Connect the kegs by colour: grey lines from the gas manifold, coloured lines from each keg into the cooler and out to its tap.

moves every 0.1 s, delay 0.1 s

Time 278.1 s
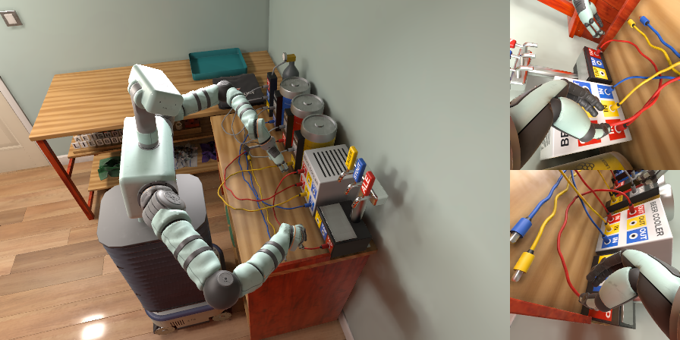C546 R540756404534593486534501594020t513523604i520556605m505556605e477690333 L525735479526593526430500572021t513477604i520444605m505444605e468689554

R484498502503526500500 L484499495498474499500
R484498502502526499500 L484498495498473499500
R485498502502527499500 L484498495498473499500
R485498502503527499500 L484498495498474498500
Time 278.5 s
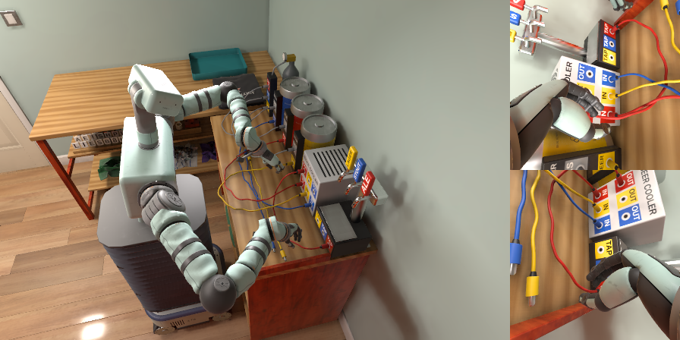C546 R534756405528593477568497573020t513523604i520556605m505556605e475695333 L518734477516593532408503539021t513477604i520444605m505444605e473686547

R485499502503527500500 L484499496498474498500
R486499501502527500500 L484499497498474499500
R487498501502526499500 L486498497498474499500
R489498501502524499500 L489498497498475499500
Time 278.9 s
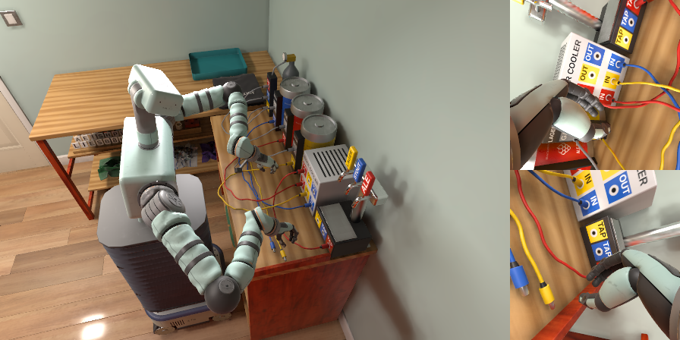C546 R528756405520594472589495545020t513523604i520556605m505556605e478702336 L512735476507594533400505505021t513477604i520444605m505444605e478679536

R492498501502520500500 L491499498498478499500
R495500501501514500500 L494500499499485500500
R496504501500508500500 L496502500499491500500
R498509501e503506505 L498507501
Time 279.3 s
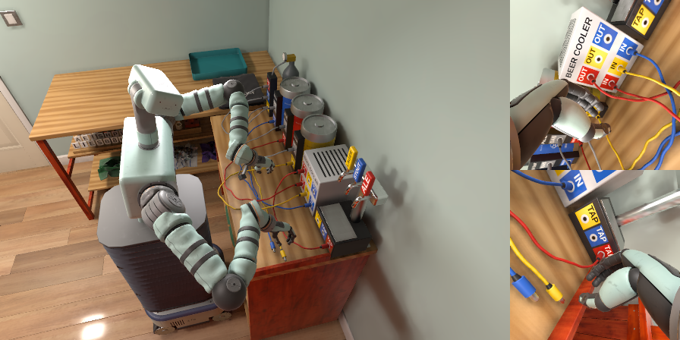C546 R526757405513595471597494524020t513523604i520556605m505556605e481707340 L509735475499595532402506481021t513477604i520444605m505444605e479673528

R499513501e501506503 L498510501500499500500
R499512501 L498511500
R498509500 L499509500
R498504500 L499504500
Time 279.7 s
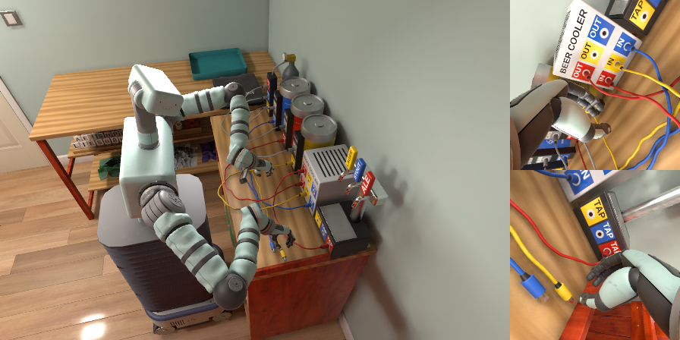C546 R526763405513595471597494523020t513523604i520556605m505556605e481709340 L509740475499595532402506480021t513477604i520444605m505444605e480676527

hold
R499499501
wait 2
R499501501500499500500
R499504501499497500500
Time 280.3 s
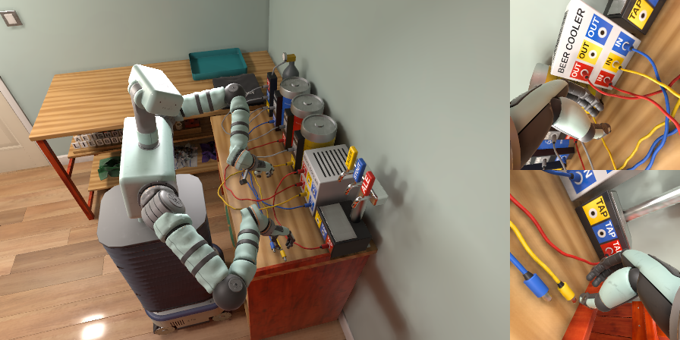C546 R526763405513595471597494524020t513523604i520556605m505556605e481710340 L509741475499595532402506480021t513477604i520444605m505444605e480677527

R499511501499497500500
R499519502500497500500
R499521502500498499500
R498521501
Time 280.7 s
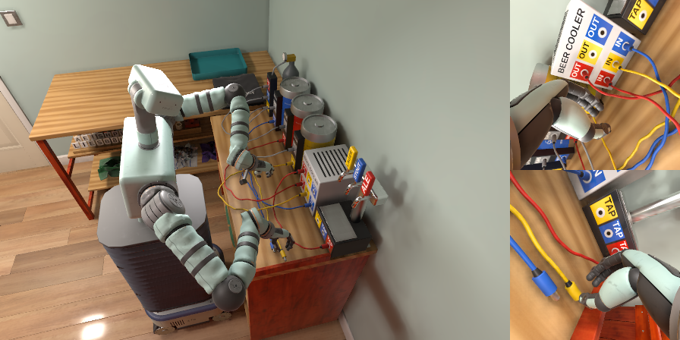C546 R526770405514594470596494528020t513523604i520556605m505556605e479714341 L509741475499595532402506480021t513477604i520444605m505444605e480677527

R499514500
R499507501
hold
L499499501
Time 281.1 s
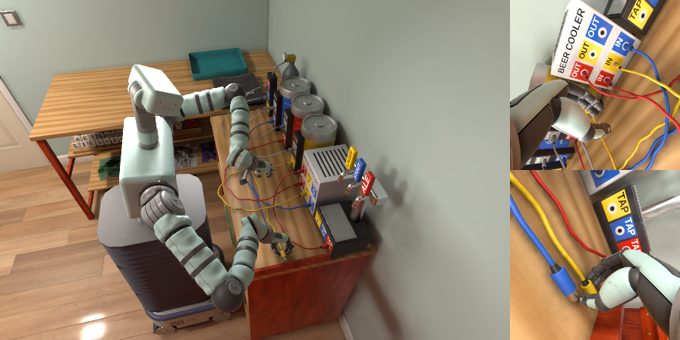C546 R526776406515594470596494528020t512523604i520556605m505556605e479717342 L509740475499595532402506480021t513477604i520444605m505444605e480677527

hold
Ri501500501
Rt501503500i501499501m500497500
Rt501505500i500496500m500495500
Ri500495500m500495500
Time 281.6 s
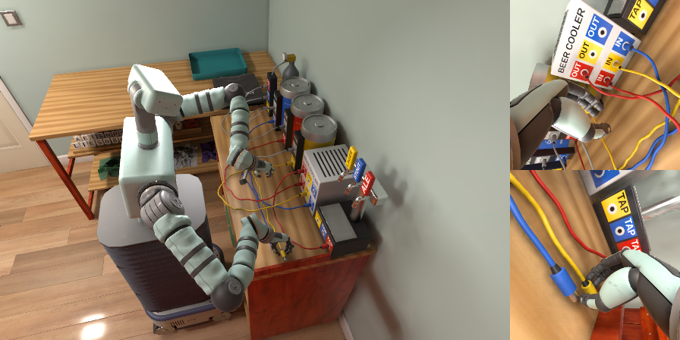C546 R526775406515594471596493528018t512524604i520555605m505554605e479717342 L509741475499595532402506480021t513477604i520444605m505444605e480677527

Rt500504500i500495500m500495500
R498501499t500499500i500494500m500500499
Ri500493500
Ri500492499m500501499
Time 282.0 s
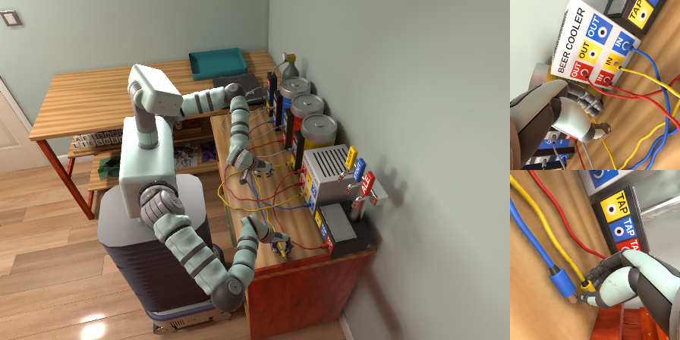C546 R526775406516594471596493528015t512525605i520553607m505552605e479716341 L509741475499595532402506480021t513477604i520444605m505444605e480677527

Ri500490499
Rt501506499i499492498m500499500
Rt502515496i498489496m500494498
Rt503523491i497485493m499491496
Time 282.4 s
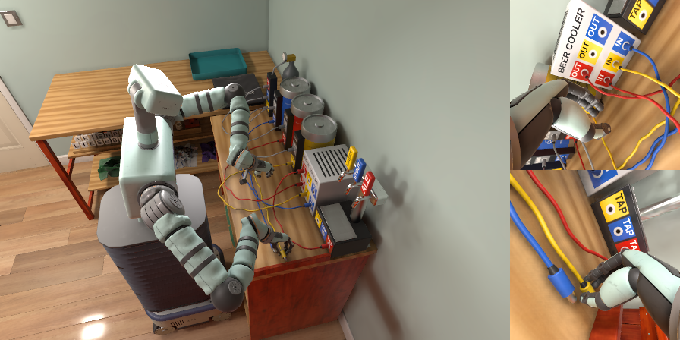C546 R526775406516594471596492528013t512526605i521551607m505552605e479716341 L509741475499595532402506480021t513477604i520444605m505444605e480677527

Rt503523490i497483492m499490495
Rt503522491i497482493m499490496
Ri496483493
hold
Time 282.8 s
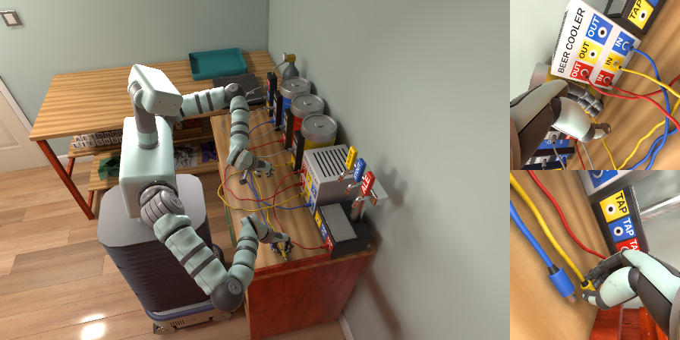C546 R526775406516594471596492528009t512528604i522550606m505550604e479716341 L509741475499595532402506480021t513477604i520444605m505444605e480677527

hold
hold
R499500499
R499495499
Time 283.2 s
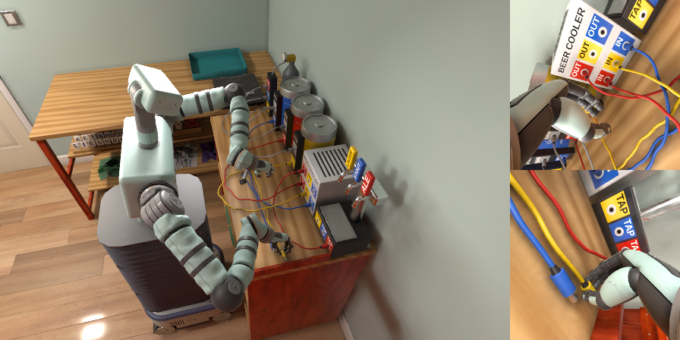C546 R526775406515594471596493528009t511528604i520550606m504550604e479716341 L509741475499595532402506480021t513477604i520444605m505444605e480677527

R499484499 L500498499
R499471500t504520492i498485494m500492496e505482497 L500498498
R498458499t504516494i498487495m500494497 L500498498
R499449495 L500498498
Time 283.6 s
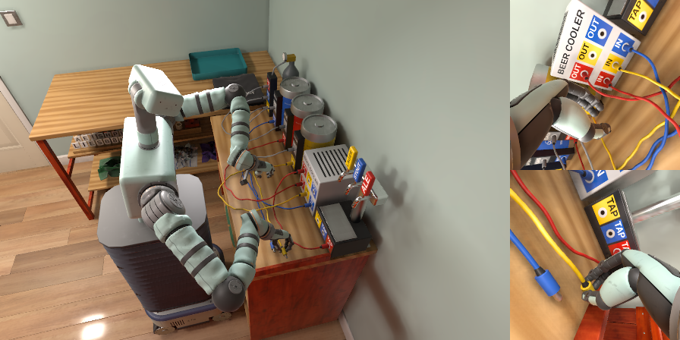C546 R526764405515594471596493528009t512528604i521549606m505550604e480709340 L510740474499595532402506480021t513477604i520444605m505444605e480677527

R503446482500501502500t504518494i497486495m500493497 L500498497
R507445467499502502500t504521492i497485494m500492496 L501498496
R508445458499502502500t504523491i496483493m500491496 L501498496
R509445455500502502500 L501498496
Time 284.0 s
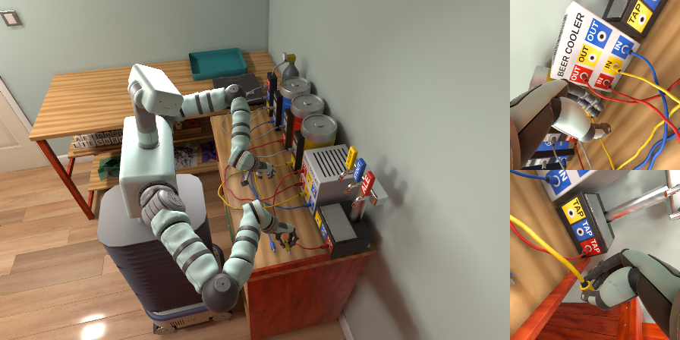C546 R528741392512595470596496526009t512528604i522549606m505550604e472688330 L511740473499595532402506480021t513477604i520444605m505444605e481677525

R509445454500502502500 L500498497e501507499
R509444456499502502500 L500499498e501507499
R507445464499502502500 L501499498
R505448474 L502499497
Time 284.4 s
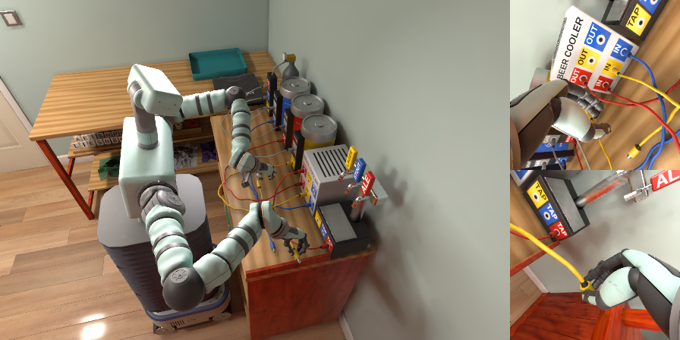C546 R532717373508595470597499524009t512528604i521549606m505550604e456667326 L512740471499595532402506480021t513477604i520444605m505444605e481678524

R502456486499501501500 L501498497
R500465496 L500498498
R499478500
R499489501
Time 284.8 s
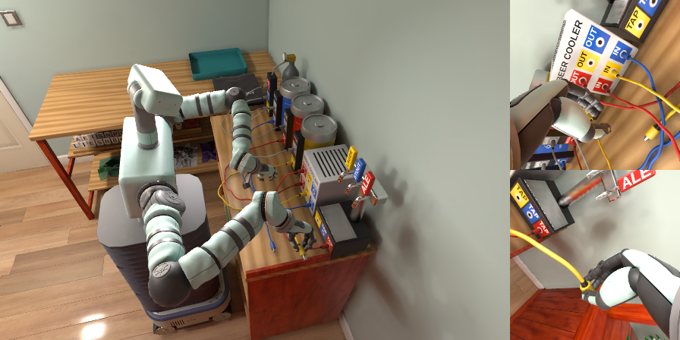C546 R533702369507595469597500523009t512528604i521549606m505550604e453663326 L512740470499595532402506480021t513477604i520444605m505444605e481678523

L499499501
hold
hold
hold
B500497500
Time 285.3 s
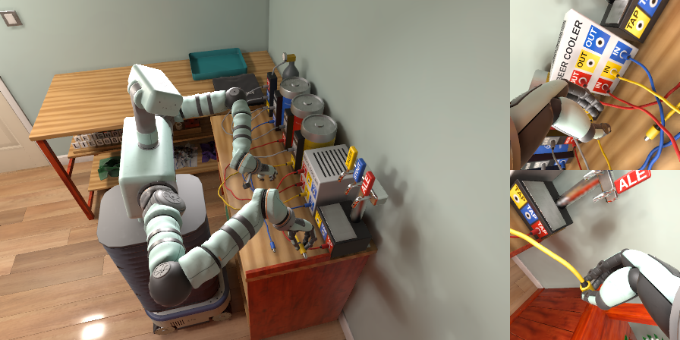C546 R533702369507595469597500523009t512528604i521549606m505550604e453663326 L512740470499595532402506480021t513477604i520444605m505444605e481678523

B500486500
B500471501
B500458501
B500450501
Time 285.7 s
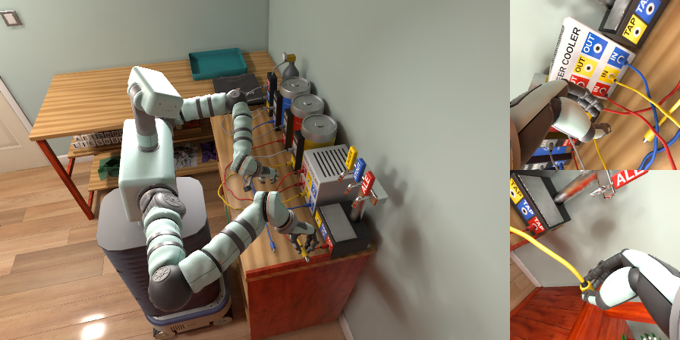C546 R535701360507594468597500523009t512528604i521549606m505550604e455663315 L515740461499595532402506480021t513477604i520444605m505444605e484678511

Rt505521492m500492497 B500446501
R499498499501500500500t504517495i496486495m500494498 B500449501
B501457501
Rt504517494 B501469501
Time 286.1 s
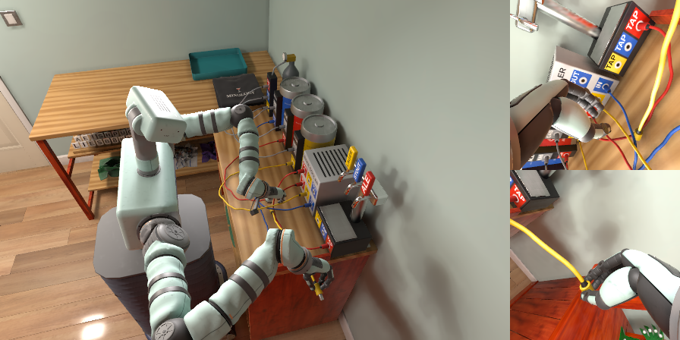C546 R541702336507595470597500523009t513527605i521549607m506549604e461663294 L520740436499594533402506480021t513477604i520444605m505444605e488678491

Rm499495498 B500485501
hold
hold
hold
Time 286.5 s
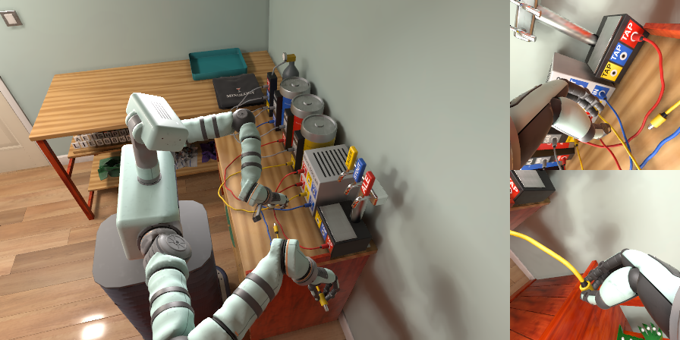C546 R541701335507595469597500523009t513527605i520549607m505549604e462663291 L520740435499595532402506479021t513477604i520444605m505444605e489678488

hold
hold
hold
hold
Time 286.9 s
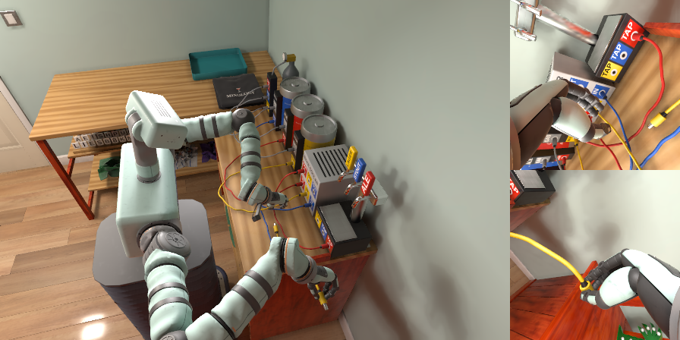C546 R542702333507595470597500523009t513527605i520549607m505549604e462663291 L521740434499595533402506480021t513477604i520444605m505444605e489678487

hold
hold
hold
Rt502517494
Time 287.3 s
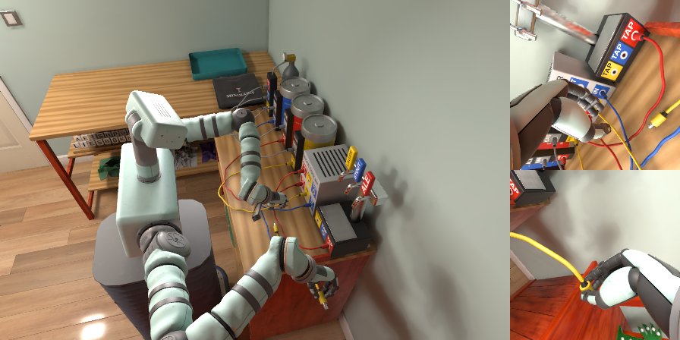C546 R541701334507595469597500523009t513527605i520549607m505549604e462663291 L520740435499595532402506480021t513477604i520444605m505444605e489678487

L498498500
L496498502
L494499504
L493501504500501500500
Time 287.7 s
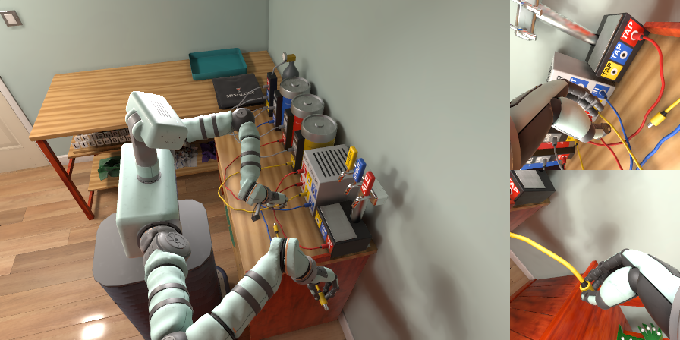C546 R541701334507595469597500523009t512527604i520549607m505549604e462663291 L519740435499595532402506480021t513477604i520444605m505444605e489678488

R498498501 L494508503
L496520502
L498530501
L499533500
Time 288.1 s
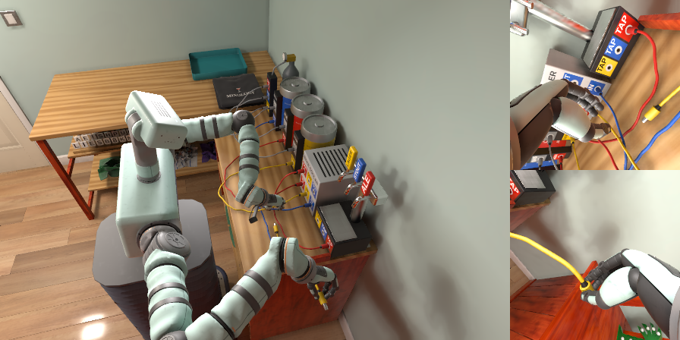C546 R541701334507595469597500523009t512527604i520549607m505549604e462663291 L518749436499595533402506480021t513477604i520444605m505444605e489684488

L499534500
R498498501 L498534501e499531498
L498530501
L499520501
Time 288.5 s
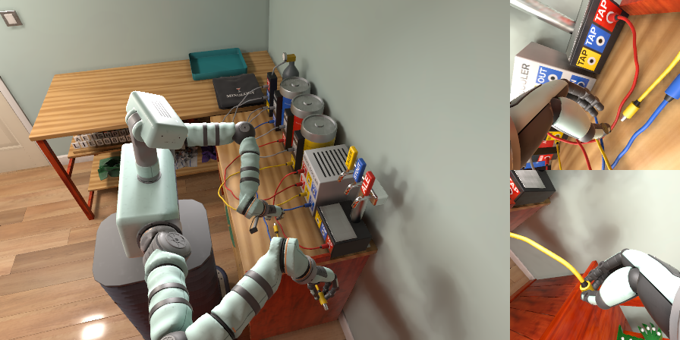C546 R541702334507595469597500523009t512527604i520549607m505549604e461663291 L518764436499595533402506480021t513477604i520444605m505444605e489696486

L499510501
L498503500
hold
hold
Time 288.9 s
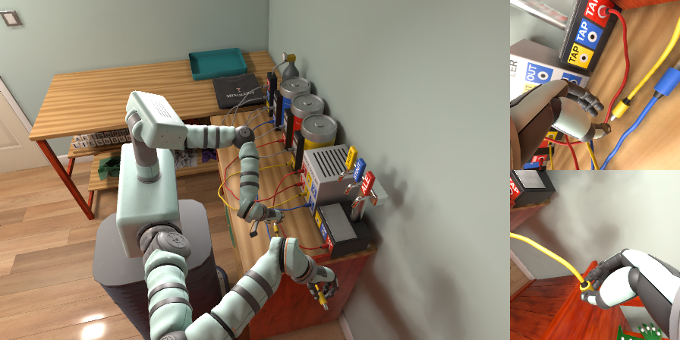C546 R541701334507595469597500523009t512527604i520549607m505549604e461663291 L518767436499595533402506480021t513477604i520444605m505444605e489698486

hold
L502500497499502499500
L505503492499504499500
L506508490500505499500
L505513491500505499500
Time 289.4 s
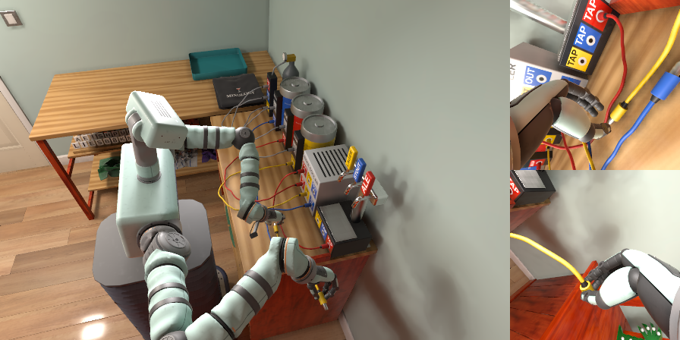C546 R541701334507595469597500523009t512527604i520549607m505549604e461663291 L520768433501595532401506484021t513477604i520444605m505444605e488700484

L503514495
L500514499
L499510501
L500504501
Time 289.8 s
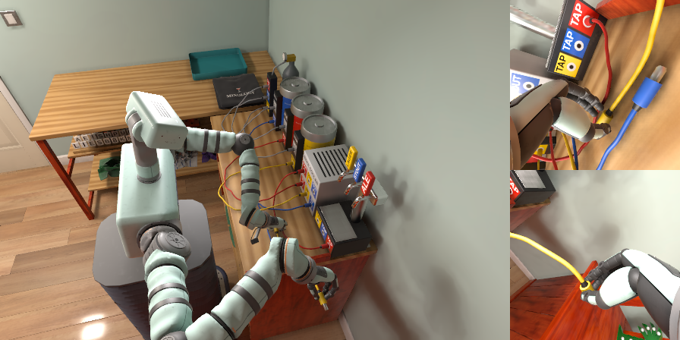C546 R541701334507595469597500523009t512527604i520549607m505549604e461663291 L521775431503595532401507488021t512477604i520444605m505444605e488705483

L500501501
hold
Lt501499500
hold
Lt501497500i500502500m500503500
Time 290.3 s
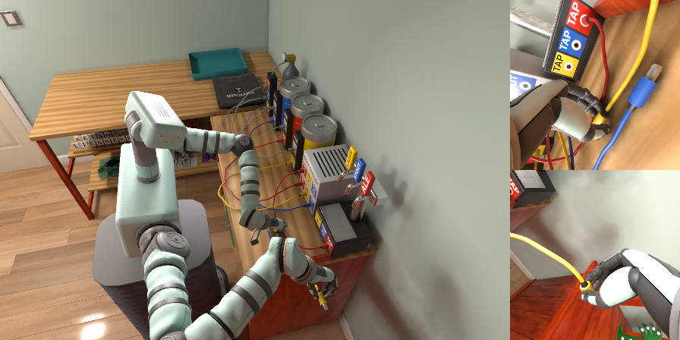C546 R541701334507595469597500523009t512527604i520549607m505549604e462663291 L521776431503595532401507488021t512478604i520445605m505444605e488705482

L499501502t501495500i500504500m500505500
Lm500505500
Lt501495500i500505500m500505500
Lt501499500i500505500m500501500
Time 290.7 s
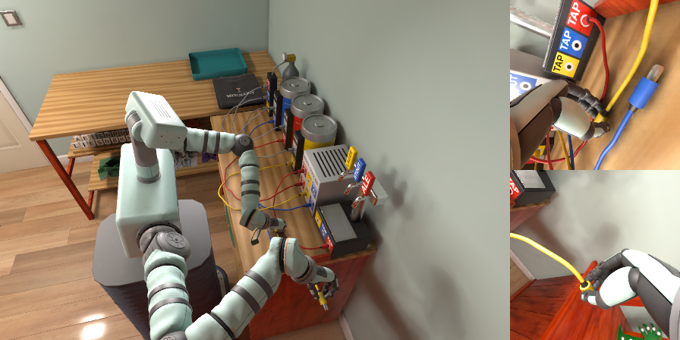C546 R541702334507595469597500523009t512527604i520549607m505549604e462663291 L522775431503595532401507488014t512475605i520447606m505449606e488705483

Lt501500500i500506500
L497502502500500501500i500507499
Li500508499
Li500509499
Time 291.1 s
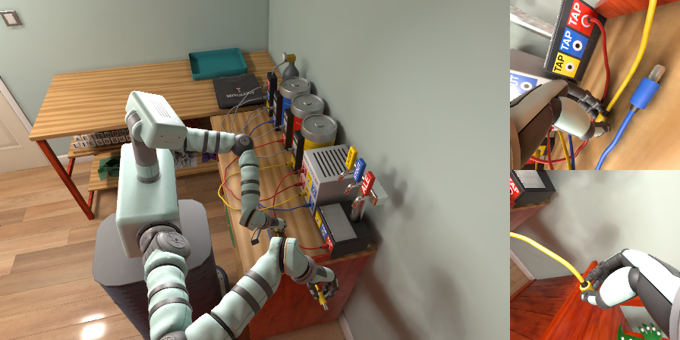C546 R541701334507595469597500523009t512527604i520549607m505549604e462663291 L522775431504595532401508488014t513476605i521449607m505449606e488705483

Lt500497500i499506499m500501500
Lt501488497i498508497m500505498
Lt502479493i497512495m499509496
L497503501t503475489i497516492m499512494
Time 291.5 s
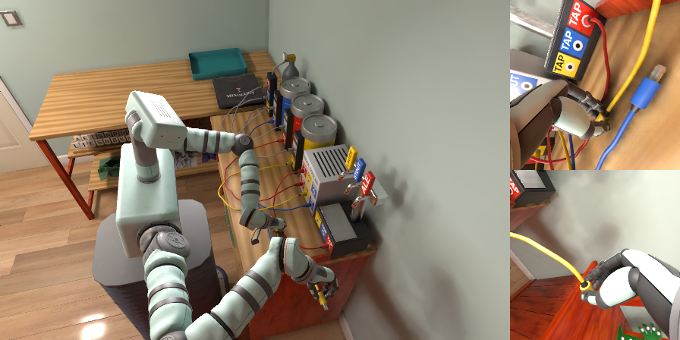C546 R541702334507595469597500523009t512527604i520549607m505549604e462663291 L522775431504595532401508488011t513473605i520450607m505450605e488705483

Lt503477490
Lt503477490i497517493
hold
L497502501i496516494
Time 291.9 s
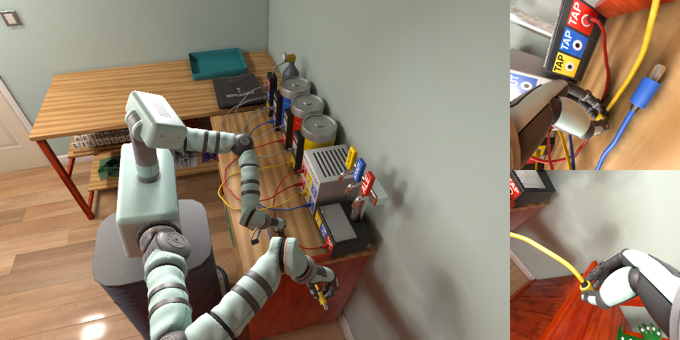C546 R541701334507595469597500523009t512527604i520549607m505549604e462663291 L522775431503595532401508488009t513472604i521450606m505451605e488705483

L497498501
R498499502 L497491501
R497500506 L498474502t503479492i497515494m499510496
R496502511 L498458504t502483494i498513495m500507497
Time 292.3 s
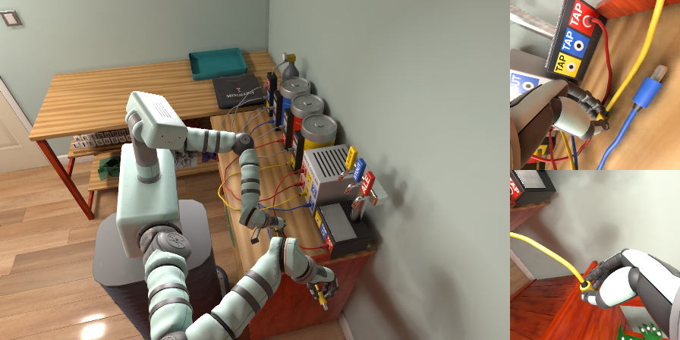C546 R541702335507595469597500523009t512527604i520549607m505549604e462663291 L521770431503595532401507488009t512473604i520450606m505451605e488702484

R494504520 L497448508t502482494m500508497
R491507531500499500500 L496445511500501500500t503479492i497514494m500509496
R489509541500495500500 L496444514500504500500t504476490i496515494m499510495
R488509548500491500500 L495443516501508501500t504475489
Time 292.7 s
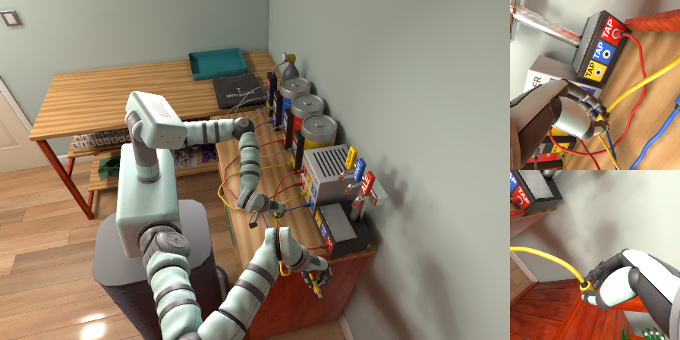C546 R538706347508595470596500526009t512527604i520549607m505549604e472670292 L520748436504595531401507491009t512473604i522452606m506451605e488686492

R486509552500485500500t503520492i497485494m500494497 L494444518501515501500
R485510554500479500500t503518493i497486494m500495497 L494446519501520501500
R485510554500476499500t503517494m500495498 L493456519501523501500
R486510553500475499500t504520493i497486494m500494497 L493469519501524500500
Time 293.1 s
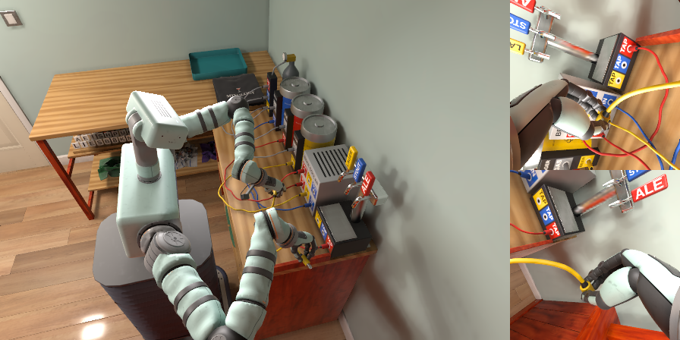C546 R533711371517595472585500553009t511527604i520549606m505550604e486679299 L519726443511595531402506519009t512473604i522452606m506451605e481675508

R487510553500475500500t504518494i498487495m500495498 L494483520502524500500
R487510553501475500500t504520492i497486494m500494497 L495493520502524501500
R487510553501475500500t505522491i497485494m499493497 L495498519501524501500t505475490i495515494m499511495
R487510553500475500500t505524490i496484493m499491496 L494499519501524501500
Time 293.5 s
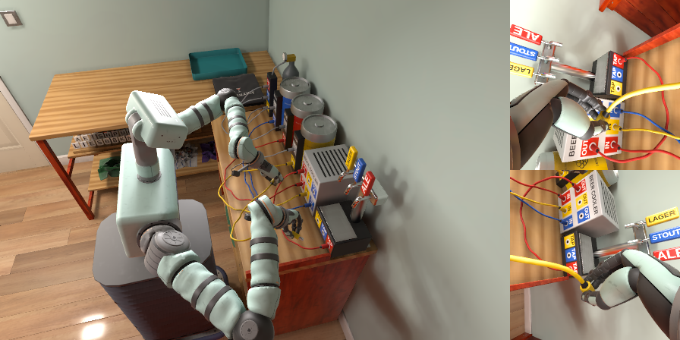C546 R528716398528594482555500584009t511528604i520549606m506550604e500689312 L517721453523594525418504557009t512473604i520451606m506451605e470681525

R487510552500475500500i497484493 L494500519501524501500
R487513551501474499500 L494501518501524501500
R491522547501474499500 L497506518501524500500
R496531542500475500500e505541531 L502513516501524500500
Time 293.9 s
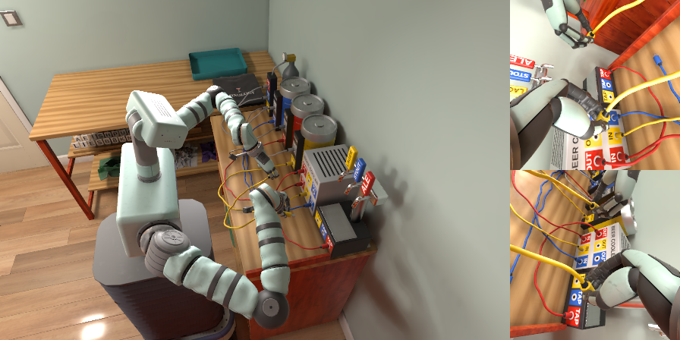C546 R525723418533594492523500597009t511527604i521548606m506550604e508701328 L516723460529594518440503580009t512473604i519451606m506452604e457685536

R506540533500476500500 L510518514502524501500
R515546524501476499500 L518521512501524501500
R521548515501477499500 L522523510501522500500
R524548508500481499500 L524523507501519499500
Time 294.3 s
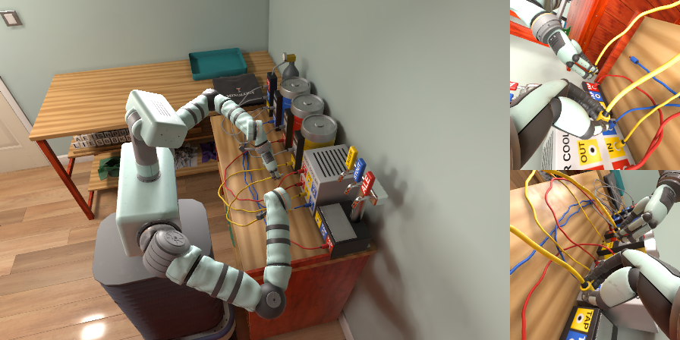C546 R532745431533594506483500599009t511528604i521548606m506550604e507717336 L525734466533594507475501597009t513473604i519451606m506452604e455692538

R525547504500488500500t506524490i496484493 L524523506501513499500
R524545503501494500500 L523522506501506500500m499509496
R523537503 L522518505501502500500
R521528502500500499500 L520513504
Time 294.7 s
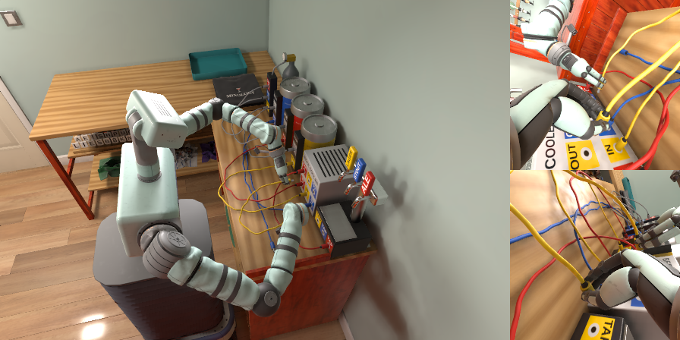C546 R541762433532594509474499596009t512527604i520549606m506550604e504726342 L534743468533594505484501599009t513473604i518451606m505452605e460700533

R515515500 L514506503
R508505499 L507501501
R503499499t506521492i497485494m499493497 L502498500
Rt506517494i497487495m499494498
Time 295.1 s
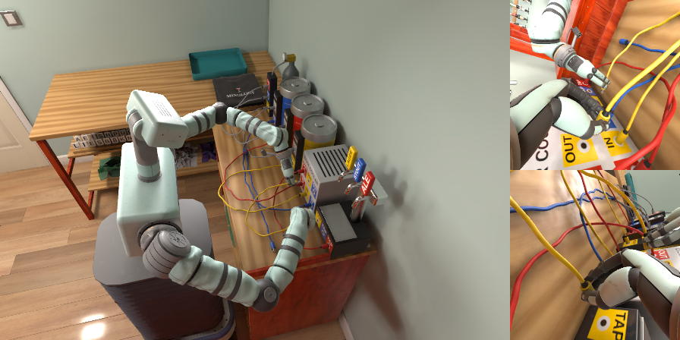C546 R545766434533594509474500597009t512527604i520549606m506550604e504728345 L539745469533594505484500599009t513473604i518451606m505452605e462702531

hold
hold
Rt504518494m500496498
hold
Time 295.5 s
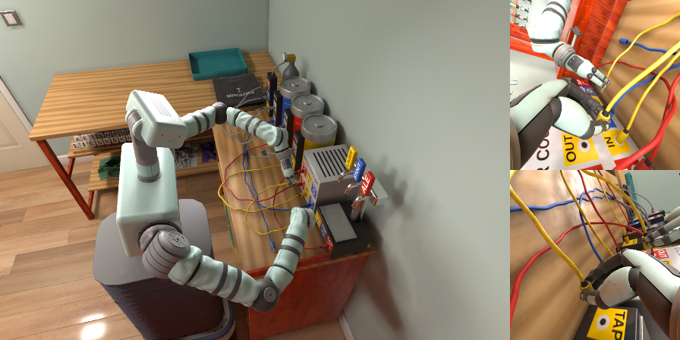C546 R546766434533594509474500597009t514527604i519549606m505549604e504728345 L539745469534594505484500599009t513473604i518451606m505452605e462702531

R499499498 L499499498
R499499497
R500498498
Rt502518493
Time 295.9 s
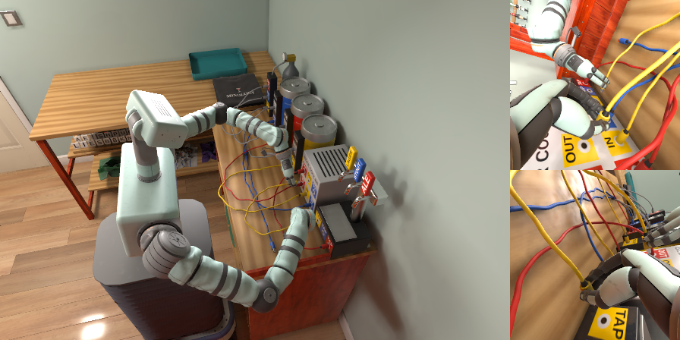C546 R546766433533594509474500597009t514527605i519549606m505549604e503728344 L539745468534594505484500599009t513473604i518451606m505452605e463702530

hold
hold
hold
R504498500500502498500 L506498499500501499500
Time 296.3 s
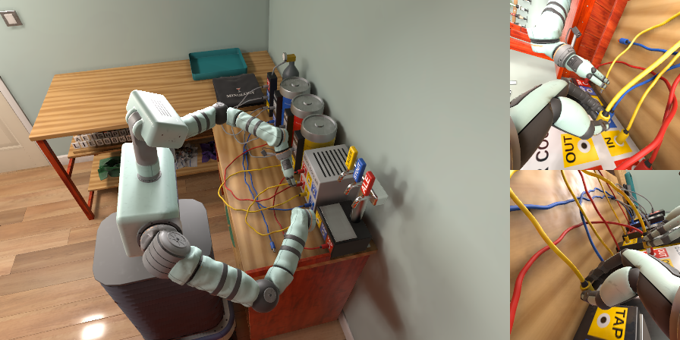C546 R546766433533594509474500597009t513527604i519549606m505549604e503728344 L539745468534594505484500599009t513473604i518451606m505452605e463702530

R510498500501503496500 L513497500500501498500
R512498500501503496500 L515497500501501498500
R512497501501503496500 L514498500501501498500t503475489
R511497502501502497500 L512498500
